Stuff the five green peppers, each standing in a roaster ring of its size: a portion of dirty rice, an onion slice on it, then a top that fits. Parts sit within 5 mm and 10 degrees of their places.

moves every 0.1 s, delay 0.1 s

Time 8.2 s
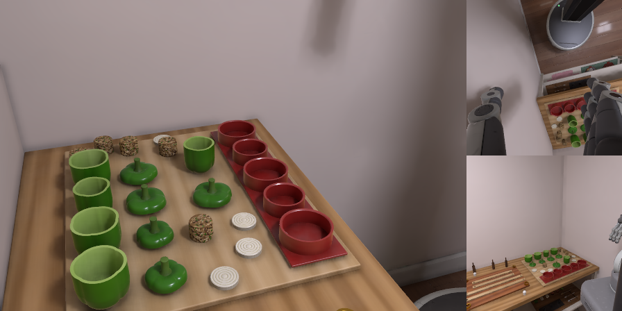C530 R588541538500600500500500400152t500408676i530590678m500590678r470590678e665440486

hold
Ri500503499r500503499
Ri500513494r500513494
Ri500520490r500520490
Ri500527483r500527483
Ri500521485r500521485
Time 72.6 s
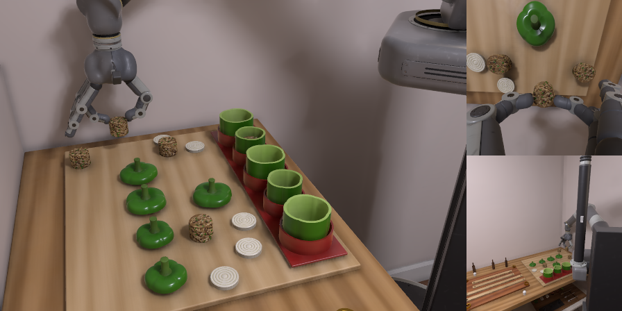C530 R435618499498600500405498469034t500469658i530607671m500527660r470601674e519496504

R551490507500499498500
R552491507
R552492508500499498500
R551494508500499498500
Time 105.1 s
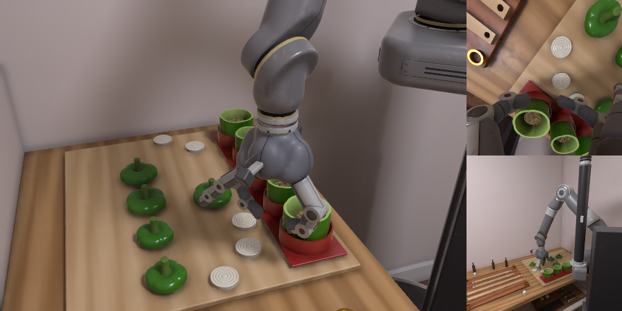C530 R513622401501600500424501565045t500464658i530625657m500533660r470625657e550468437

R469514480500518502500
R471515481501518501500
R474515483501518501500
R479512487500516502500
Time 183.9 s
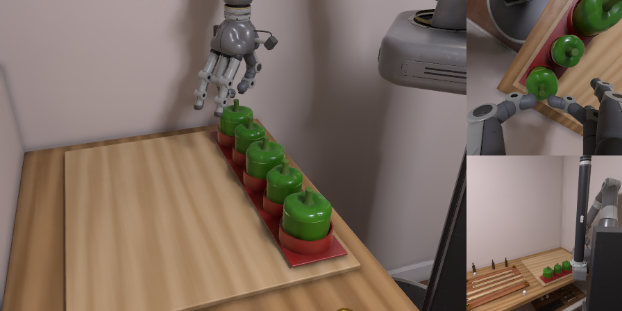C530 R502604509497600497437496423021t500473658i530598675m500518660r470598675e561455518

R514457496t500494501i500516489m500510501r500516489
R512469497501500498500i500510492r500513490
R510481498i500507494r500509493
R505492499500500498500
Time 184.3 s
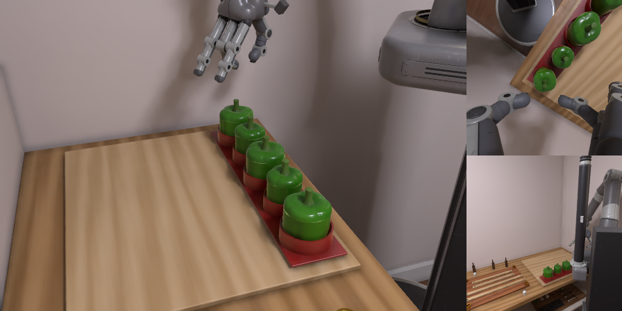C530 R507586507498600500437499422049t500463659i530621660m500535661r470620661e575445510

Rr500502498
hold
hold
Rr500501499
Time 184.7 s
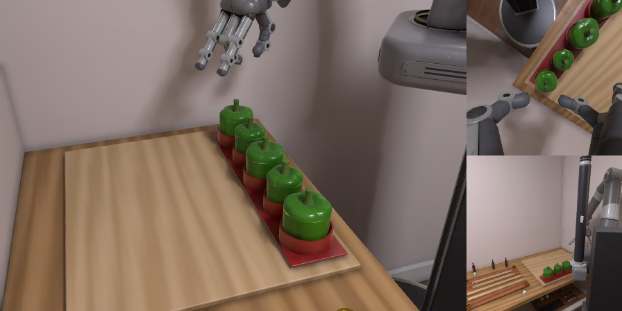C530 R508584507500600500437500422049t500462659i530624657m500535661r470624658e577444508

hold
hold
hold
hold
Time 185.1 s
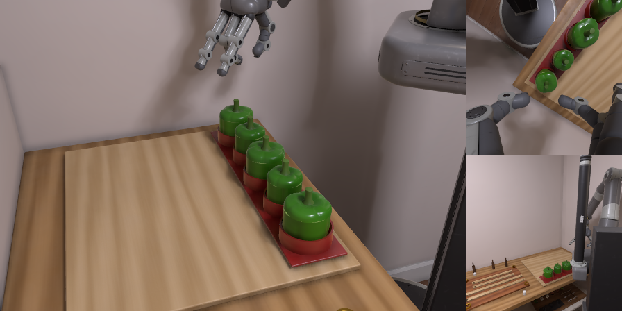C530 R508584507500600500437500422049t500462659i530624657m500535661r470624657e577444508

hold
hold
hold
hold
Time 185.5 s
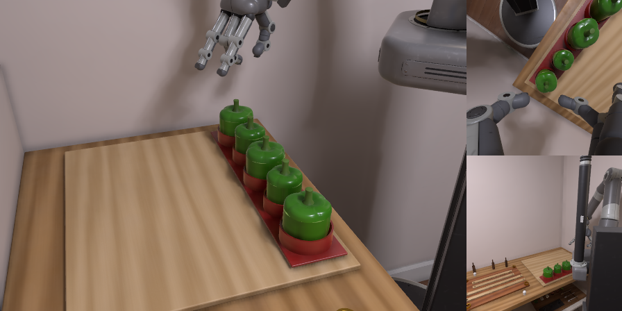C530 R508584507500600500437500422049t500462659i530624657m500535661r470624657e577444508

done
